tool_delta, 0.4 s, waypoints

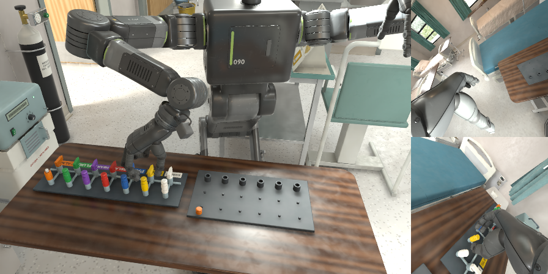R -139 512 583, -1 100 0, -99 -1 -17, 32, tips 14 23 125, 24 70 125, 6 70 125, -10 40 66, -22 39 60. L 441 251 742, 0 100 0, -9 0 100, 96, tips 15 12 123, 21 -106 124, 4 -106 125, -13 -107 122, -28 -104 102. Base. Camera 1476, 0 57 82, 100 0 0

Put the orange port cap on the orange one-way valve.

R566389516500501486499t500500500i500500500m500500500r500499499l500500500 L499500500500500500500 B500500500
